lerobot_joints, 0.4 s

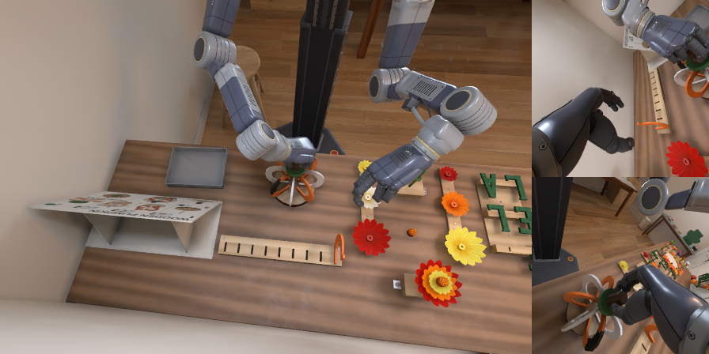R joints -4 52 -51 50 75 -91 -94, 443 69 184, 0 1 -100, -70 72 1, 18, tips 15 29 124, 23 62 125, 6 62 125, -10 43 56, -22 41 51. L joints 21 27 5 97 40 -93 -71, 534 274 305, 36 5 -93, -58 79 -18, 63, tips 15 -8 124, 24 -85 126, 6 -86 125, -10 -40 66, -21 -39 59. Torso joints 755. Base. Camera 834 150 908, -39 -18 -90, -34 94 -4
{"right_j1.pos": -4.2, "right_j2.pos": 51.8, "right_j3.pos": -50.6, "right_j4.pos": 49.9, "right_j5.pos": 74.6, "right_j6.pos": -90.9, "right_j7.pos": -93.8, "right_grip.pos": 19, "right_thumb_x.pos": 14.9, "right_thumb_y.pos": 28.8, "right_thumb_z.pos": 123.7, "right_index_x.pos": 23.3, "right_index_y.pos": 61.7, "right_index_z.pos": 125.0, "right_middle_x.pos": 5.7, "right_middle_y.pos": 62.2, "right_middle_z.pos": 124.8, "right_ring_x.pos": -10.3, "right_ring_y.pos": 42.7, "right_ring_z.pos": 55.6, "right_little_x.pos": -21.9, "right_little_y.pos": 41.5, "right_little_z.pos": 50.8, "left_j1.pos": 21.3, "left_j2.pos": 27.1, "left_j3.pos": 5.2, "left_j4.pos": 97.0, "left_j5.pos": 40.2, "left_j6.pos": -93.0, "left_j7.pos": -71.0, "left_grip.pos": 65, "left_thumb_x.pos": 15.2, "left_thumb_y.pos": -7.8, "left_thumb_z.pos": 124.4, "left_index_x.pos": 23.8, "left_index_y.pos": -85.3, "left_index_z.pos": 125.6, "left_middle_x.pos": 6.4, "left_middle_y.pos": -85.6, "left_middle_z.pos": 125.4, "left_ring_x.pos": -9.7, "left_ring_y.pos": -40.3, "left_ring_z.pos": 66.3, "left_little_x.pos": -21.4, "left_little_y.pos": -39.0, "left_little_z.pos": 59.3, "t1.pos": 755.4, "forward.pos": 0.0, "left.pos": 0.0, "turn_left.pos": 0.0}

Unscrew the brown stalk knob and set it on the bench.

{"right_j1.pos": -1.1, "right_j2.pos": 48.5, "right_j3.pos": -49.9, "right_j4.pos": 55.9, "right_j5.pos": 71.8, "right_j6.pos": -87.3, "right_j7.pos": -84.4, "right_grip.pos": 25, "right_thumb_x.pos": 15.0, "right_thumb_y.pos": 25.5, "right_thumb_z.pos": 123.1, "right_index_x.pos": 23.6, "right_index_y.pos": 66.0, "right_index_z.pos": 124.9, "right_middle_x.pos": 5.7, "right_middle_y.pos": 65.8, "right_middle_z.pos": 124.8, "right_ring_x.pos": -10.5, "right_ring_y.pos": 43.0, "right_ring_z.pos": 55.2, "right_little_x.pos": -21.4, "right_little_y.pos": 41.4, "right_little_z.pos": 50.9, "left_j1.pos": 21.3, "left_j2.pos": 27.0, "left_j3.pos": 5.2, "left_j4.pos": 97.0, "left_j5.pos": 40.2, "left_j6.pos": -93.0, "left_j7.pos": -71.0, "left_grip.pos": 65, "left_thumb_x.pos": 15.3, "left_thumb_y.pos": -7.7, "left_thumb_z.pos": 124.3, "left_index_x.pos": 23.8, "left_index_y.pos": -86.0, "left_index_z.pos": 125.6, "left_middle_x.pos": 6.3, "left_middle_y.pos": -85.1, "left_middle_z.pos": 125.3, "left_ring_x.pos": -9.7, "left_ring_y.pos": -40.3, "left_ring_z.pos": 66.4, "left_little_x.pos": -21.2, "left_little_y.pos": -39.0, "left_little_z.pos": 59.2, "t1.pos": 755.2, "forward.pos": 0.0, "left.pos": -0.1, "turn_left.pos": 0.0}
